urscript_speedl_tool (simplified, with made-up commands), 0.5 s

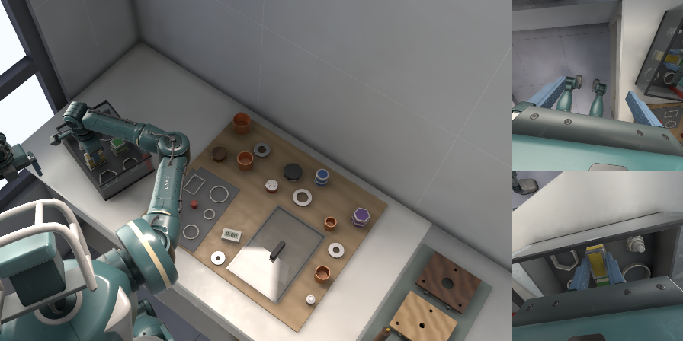R -463 1528 948, 0 100 0, -62 0 79, 28. L -600 1358 751, 0 100 0, 81 0 58, 110. Base. Camera 2386, 2 86 51, 100 -3 0

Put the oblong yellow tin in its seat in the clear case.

right: speedl(in_tool([-0.001, -0.005, 0.002, 0.00, 0.00, 0.00]), a=5)
right: rq_move(197)
left: speedl(in_tool([0.000, 0.000, 0.000, 0.00, 0.00, 0.00]), a=5)
left: rq_move(0)
set_base([0.000, 0.000, 0.000])
